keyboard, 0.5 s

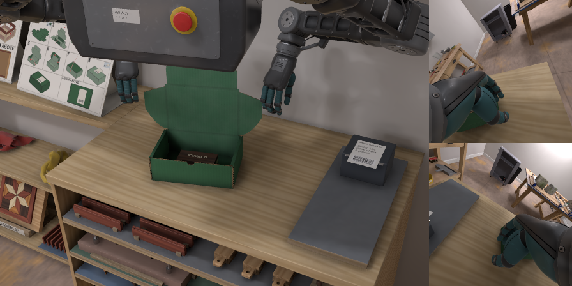R 170 709 1290, 7 99 12, -58 14 -80, 34, tips 15 22 125, 21 72 125, 4 72 125, -12 72 122. L -266 715 1384, 1 99 14, 0 -14 99, 33, tips 15 -23 124, 21 -72 125, 4 -71 125, -12 -71 122. Base. Camera 897, -1 54 84, 100 2 0

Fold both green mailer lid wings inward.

R> a24 r3 w15 q15 x8 thumb 0 5 0 index 0 -5 0 middle 0 -3 0 ring 0 -3 0 L> d34 s5 x9 thumb 0 -2 0 index 0 5 0 middle 0 3 0 ring 0 2 0
